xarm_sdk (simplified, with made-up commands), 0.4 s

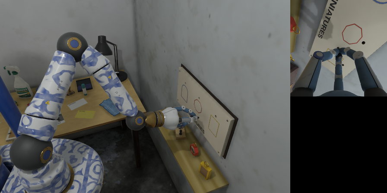R 595 212 213, 92 27 -29, 28 9 96, 0, tips 0 -6 145, 8 5 146, -8 4 146. Base. Camera 395 -403 820, 1 79 -62, 100 -5 -4
arm.set_servo_cartesian([594.8, 212.1, 212.6, 106.9, 0.5, 106.8])
arm.set_gripper_position(1)
arm.move_thumb(0.0, -6.1, 145.0)
arm.move_index(8.1, 4.6, 146.2)
arm.move_middle(-7.8, 4.5, 146.3)
base.move(0.0, 0.0, 0.0)

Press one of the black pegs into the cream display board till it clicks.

arm.set_servo_cartesian([606.1, 165.5, 246.0, 89.8, 0.6, 106.1])
arm.set_gripper_position(265)
arm.move_thumb(0.0, 21.0, 123.5)
arm.move_index(-29.7, -17.2, 107.4)
arm.move_middle(30.2, -16.6, 107.3)
base.move(-0.1, -0.2, 0.0)
